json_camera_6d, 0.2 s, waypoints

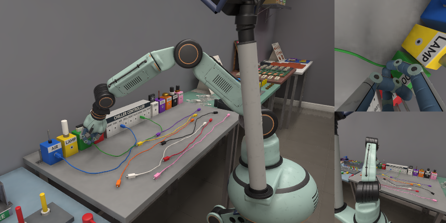R -335 128 1071, -39 74 55, -73 -61 31, 15, tips 0 28 100, 8 -5 142, -7 -5 143. Base. Camera 1354, 1 -94 -34
{"arm": {"position": [-0.335, 0.128, 1.071], "rotation": [-0.568, 0.280, -0.774, -0.727, -0.611, 0.313], "gripper": 0.015, "thumb": [0.000, 0.028, 0.100], "index": [0.008, -0.005, 0.142], "middle": [-0.007, -0.005, 0.143]}, "base": [0.000, 0.000, 0.000]}

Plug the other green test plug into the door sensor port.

{"arm": {"position": [-0.341, 0.124, 1.073], "rotation": [-0.569, 0.276, -0.775, -0.722, -0.619, 0.310], "gripper": 0.001, "thumb": [0.000, 0.028, 0.100], "index": [-0.003, 0.004, 0.140], "middle": [0.004, 0.005, 0.141]}, "base": [0.000, 0.000, 0.000]}
